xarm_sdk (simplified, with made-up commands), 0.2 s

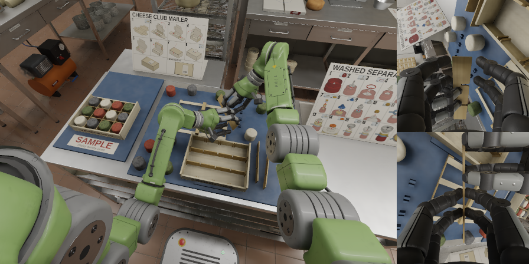R 610 -5 139, -24 43 -87, -44 75 50, 0, tips 18 -4 146, 18 8 146, -18 7 146, -18 -5 145. L 544 -19 134, 43 -75 -50, -25 43 -87, 38, tips 18 27 147, 18 -27 146, -18 -27 147, -18 27 146. Base. Head 12 56. Camera 104 15 707, 54 12 -83, 21 -98 0
right.set_servo_cartesian([610.4, -4.6, 138.5, 150.2, 0.4, -149.9])
right.set_gripper_position(0)
right.move_thumb(18.3, -4.5, 146.0)
right.move_index(18.4, 8.0, 146.0)
right.move_middle(-18.4, 7.1, 145.8)
right.move_ring(-18.4, -5.4, 145.1)
left.set_servo_cartesian([544.2, -19.3, 133.9, -119.9, 0.0, -150.0])
left.set_gripper_position(255)
left.move_thumb(18.3, 27.2, 146.5)
left.move_index(18.4, -26.7, 146.3)
left.move_middle(-18.4, -26.7, 146.5)
left.move_ring(-18.4, 26.6, 146.1)
base.move(0.0, 0.0, 0.0)
head.move(11.9, 56.0)

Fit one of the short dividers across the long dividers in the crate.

right.set_servo_cartesian([610.3, -4.6, 138.2, 150.2, 0.3, -149.9])
right.move_thumb(18.3, 18.8, 131.4)
right.move_index(18.4, -25.1, 124.4)
right.move_middle(-18.4, -25.6, 124.9)
right.move_ring(-18.4, 24.5, 125.4)
left.set_servo_cartesian([544.4, -19.4, 134.2, -119.8, 0.0, -150.0])
left.set_gripper_position(291)
left.move_thumb(18.3, 28.5, 146.8)
left.move_index(18.4, -30.4, 147.0)
left.move_middle(-18.4, -29.4, 147.3)
left.move_ring(-18.4, 28.8, 146.1)
base.move(0.1, 0.1, 0.0)
head.move(12.1, 56.0)
